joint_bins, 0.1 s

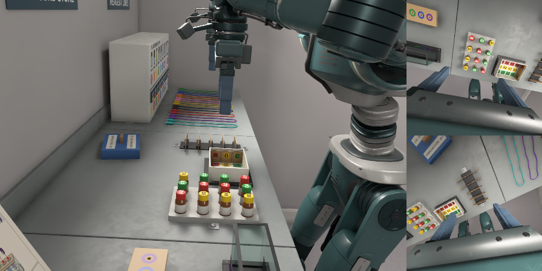R joints 111 51 -97 117 -73 93 -99, 387 -190 271, 0 0 -100, -26 -97 0, 84. L joints 101 57 -87 121 -78 97 -115, 377 216 255, 0 0 -100, 0 -100 0, 110. Torso joints 469. Base. Camera 414 942 426, 0 -95 -32, -100 -2 5

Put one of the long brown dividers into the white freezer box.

123 126 120 124 121 119 151 113 127 137 129 128 127 130 119 255 128 128 128 128
